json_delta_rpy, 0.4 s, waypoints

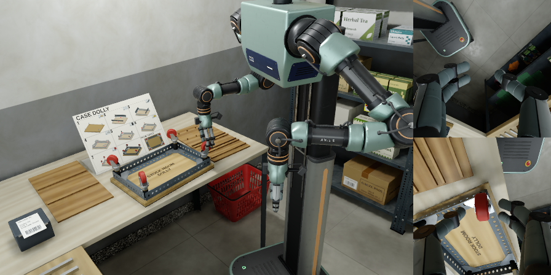R 253 -285 138, 0 0 -100, -6 100 0, 52, tips 0 -35 145, 12 34 147, -12 34 147. L 234 314 216, 0 0 -100, 53 85 0, 39, tips 0 29 145, 12 -27 146, -12 -27 146. Base. Camera 693 1065 895, -28 -84 -46, -94 34 -6

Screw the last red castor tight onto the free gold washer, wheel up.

{"right": {"position": {"x": -0.7, "y": 1.9, "z": -0.6}, "rotation": {"roll": 0.0, "pitch": 0.0, "yaw": -0.6}, "grip": 0.16, "thumb": {"thumb_x": 0.0, "thumb_y": 18.0, "thumb_z": 0.1}, "index": {"index_x": 0.0, "index_y": -17.7, "index_z": 0.1}, "middle": {"middle_x": 0.0, "middle_y": -17.7, "middle_z": 0.1}}, "left": {"position": {"x": 0.3, "y": -0.7, "z": 0.1}, "rotation": {"roll": 0.1, "pitch": 0.0, "yaw": 0.0}, "thumb": {"thumb_x": 0.0, "thumb_y": 0.1, "thumb_z": 0.0}, "index": {"index_x": 0.0, "index_y": -0.3, "index_z": -0.1}, "middle": {"middle_x": 0.0, "middle_y": -0.1, "middle_z": -0.1}}, "base": {"forward": 0.0, "left": -0.1, "turn_left": 0.0}}
